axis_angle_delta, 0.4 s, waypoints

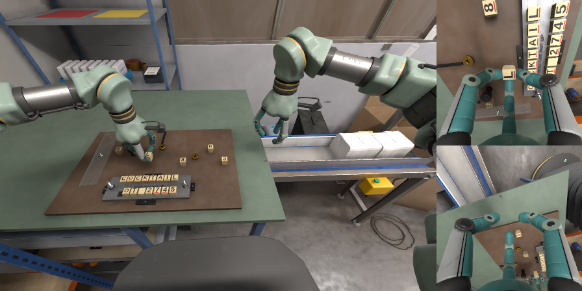R 511 -198 1064, 0 0 -100, -65 76 0, 38, tips 0 -27 147, 24 14 147, -23 13 147. L 505 216 1001, 1 -4 -100, -93 -37 0, 14, tips 0 20 146, 17 -11 146, -5 -3 146. Base. Head -3 45. Camera 109 -5 1426, 70 -4 -71, -6 -100 0

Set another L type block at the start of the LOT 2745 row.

right position: 0.0 0.1 0.0; gripper: 3.9; thumb: 0.0 0.0 0.0; index: -0.1 0.0 0.0; middle: 0.0 0.0 0.0
left position: -9.0 7.8 -0.7; rotation: -0.21 0.21 0.95 4.9; gripper: 0.0; thumb: 0.0 -0.3 -0.1; index: -0.3 0.3 -0.2; middle: 0.1 0.1 0.0
base: 0.0 0.0 0.0
